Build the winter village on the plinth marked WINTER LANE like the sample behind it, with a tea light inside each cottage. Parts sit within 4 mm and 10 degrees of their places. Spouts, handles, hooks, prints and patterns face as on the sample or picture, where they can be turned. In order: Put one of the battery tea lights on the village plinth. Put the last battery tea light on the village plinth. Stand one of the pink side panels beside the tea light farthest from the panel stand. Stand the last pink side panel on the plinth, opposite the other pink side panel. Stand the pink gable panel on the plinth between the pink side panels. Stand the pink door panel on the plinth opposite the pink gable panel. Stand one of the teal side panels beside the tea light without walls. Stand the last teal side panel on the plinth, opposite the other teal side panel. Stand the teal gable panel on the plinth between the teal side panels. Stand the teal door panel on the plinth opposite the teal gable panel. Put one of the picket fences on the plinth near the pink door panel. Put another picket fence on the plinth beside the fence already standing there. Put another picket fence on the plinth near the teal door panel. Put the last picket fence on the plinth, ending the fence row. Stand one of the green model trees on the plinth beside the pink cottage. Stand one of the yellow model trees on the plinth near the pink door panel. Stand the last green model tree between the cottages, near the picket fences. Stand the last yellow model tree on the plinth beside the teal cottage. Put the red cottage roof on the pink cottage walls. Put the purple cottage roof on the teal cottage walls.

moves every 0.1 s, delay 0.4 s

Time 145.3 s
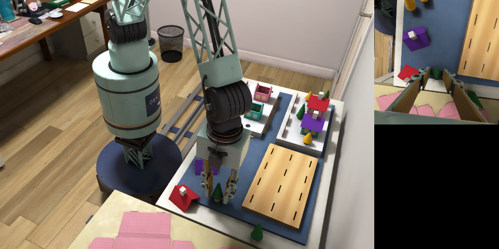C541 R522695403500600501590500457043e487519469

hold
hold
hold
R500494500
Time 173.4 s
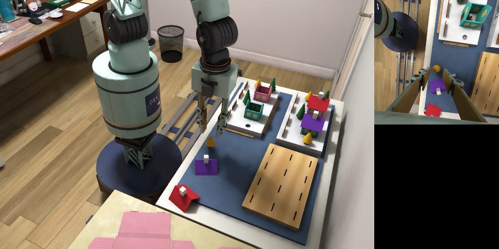C541 R519681459500600500590500457045e483495507

R500523500
R500522500
R500517500
R500512500500500500483
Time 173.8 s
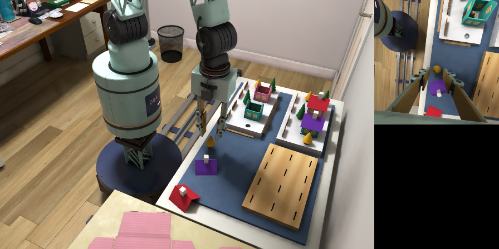C541 R519685459500600500590500457045e485496504

R500506501
R500503500
hold
hold
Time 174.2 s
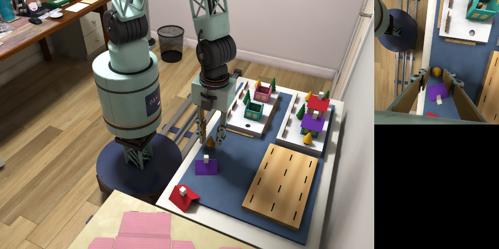C541 R519694459500600500590500457045e490501498

R500501500500500500497
hold
hold
hold
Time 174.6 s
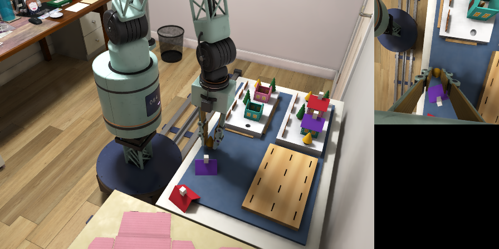C541 R519695459500600500590500457030e491502496

R500495500
R502488501
R507480505
R515477509
R527480516
R537486522500500500500
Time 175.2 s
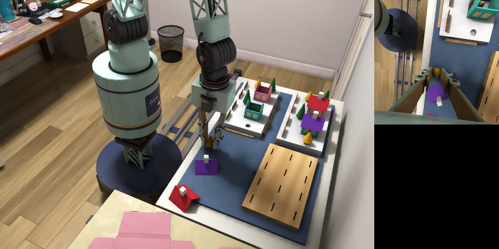C541 R519694459500600500590500457030e490502497

R546493526
R549497529
R549501529
R544501526
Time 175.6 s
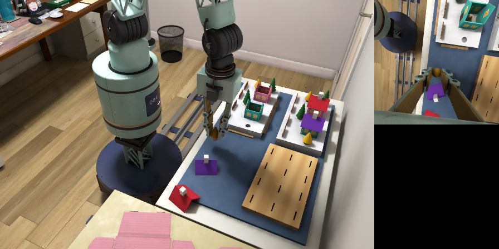C541 R527685464500600500590500457030e491497508

R535503520
R526505515
R514507509
R505506504
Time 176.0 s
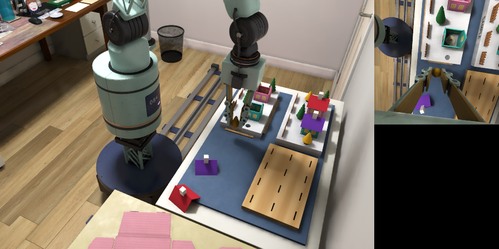C541 R546684475498600499590501457030e502498516

R501504500
hold
hold
hold
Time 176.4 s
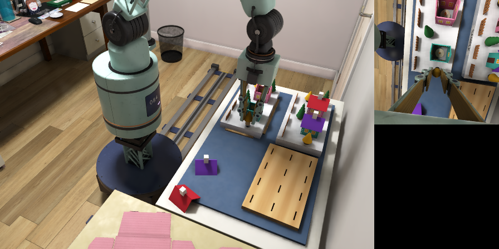C541 R555685481499600499590501457030e507500518

R500501501
R500503501501500500500
R500504501
R500504500
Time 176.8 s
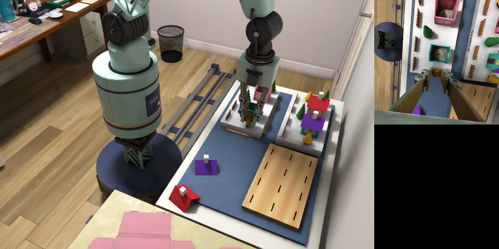C541 R556686481500600500590500457030e507501517

R500503500
R500504499
R500505500
R500506500
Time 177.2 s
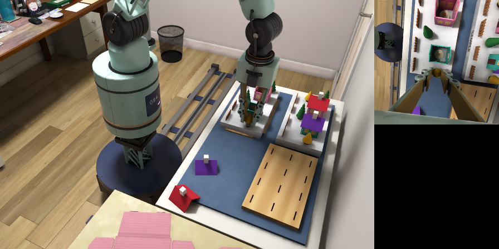C541 R556687481500600501590500457030e508501516

R500505500
R500505500
hold
hold
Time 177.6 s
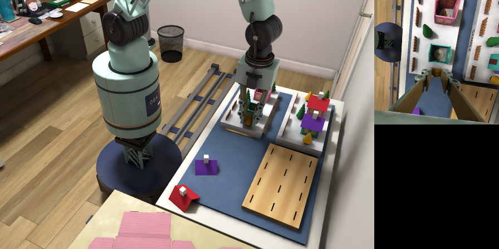C541 R556689481500600501590500457030e509502515

R500501500500500500511
R500500500
hold
hold
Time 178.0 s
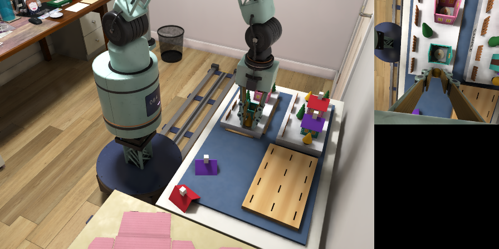C541 R556691481500600501590500457030e510503514

hold
hold
hold
R500495500
R500488500500500500488
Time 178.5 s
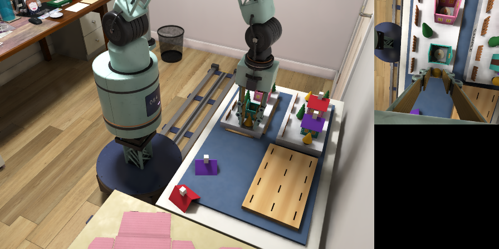C541 R556691481500600501590500457041e510503514

R499479499
R497475497
R493473491500501500500
R487475484500502500500
R480481474501504499500
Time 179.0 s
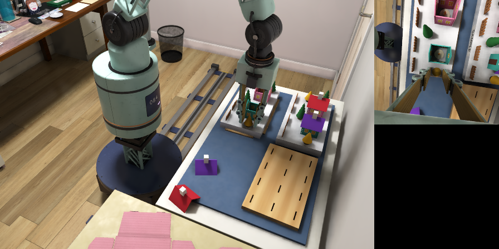C541 R556687481500600501590500457041e508502515

R473489466502505499500
R466496457502506499500
R461499452501506499500
R458500448501506499500
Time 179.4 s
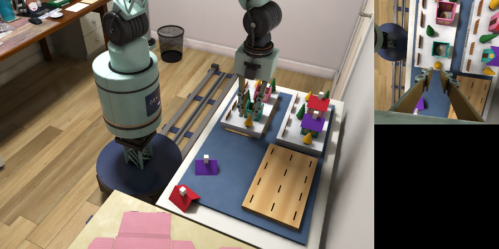C541 R550676475501600501589499454029e497495518

R458501446501507500500
R457501445501507500500
R456501446500507500500
R456501446500507500500
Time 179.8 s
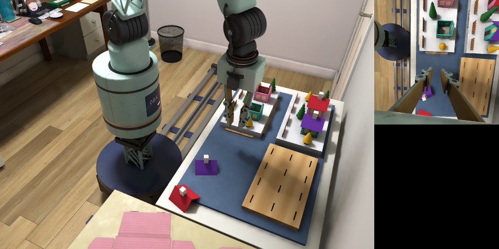C541 R538675458504600504585499448029e490496510

R457501446500507500500
R458505447501507501500
R460508450500507501500
R465512456500506501500
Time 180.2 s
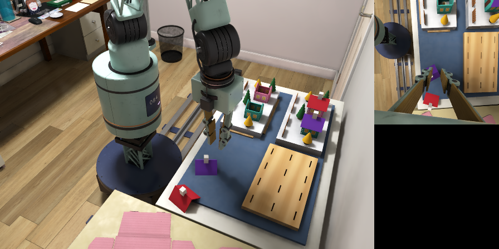C541 R520675436507600507580499440029e479498496

R470514463499505500500
R478515472499504501500
R486514481499502501500
R493512490499501501500
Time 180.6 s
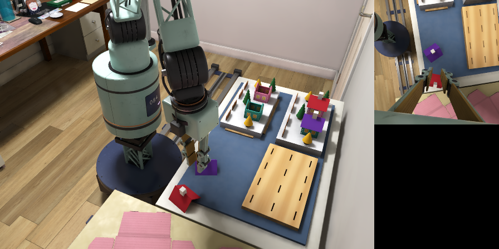C541 R504677415509599510573500432029e470504482

R497509496
hold
hold
hold
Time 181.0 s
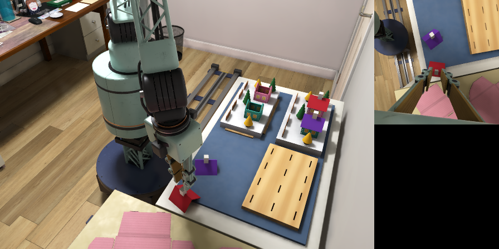C541 R495683403510599510570500429029e465511470

R501504500499500501500
R501507500
R501511501499500500500
R500513501499500500500
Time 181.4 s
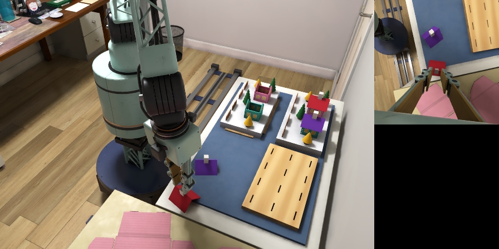C541 R495684404510599509570500429029e465511470

R500512501
R500509500499500500480
R500504500
R500502500
